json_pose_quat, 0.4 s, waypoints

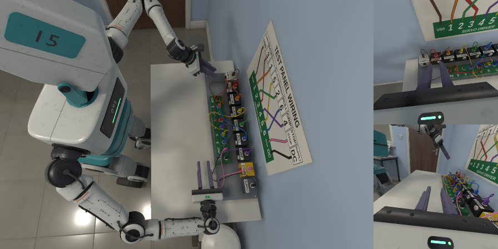R 502 -93 125, -22 96 -17, 98 22 0, 33. L 489 355 215, 69 16 -71, 22 -97 0, 24. Base. Camera 446 -267 1069, -5 35 -93, 99 16 1
{"right": {"position": [0.502, -0.093, 0.125], "rotation": [0.501, -0.477, -0.599, -0.403], "gripper": 0.033}, "left": {"position": [0.489, 0.355, 0.215], "rotation": [0.044, -0.918, -0.104, -0.380], "gripper": 0.024}, "base": [0.000, 0.000, 0.000]}

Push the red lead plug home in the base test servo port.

{"done": true}
